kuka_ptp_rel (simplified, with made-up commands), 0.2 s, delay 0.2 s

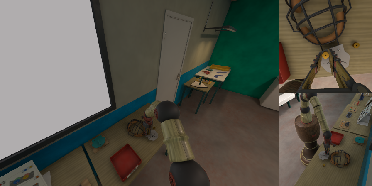R joints 6 28 28 83 0 41 147, 648 -61 911, 0 0 -100, 45 -89 0, 24. Torso joints 255. Base. Camera 67 169 1770, 83 -21 -51, -24 -97 0

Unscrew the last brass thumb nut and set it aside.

PTP_REL {A1 -0.08, A2 0.03, A3 0.04, A4 -0.13, A5 -0.24, A6 0.20, A7 -22.69}
GRIP(21.8)
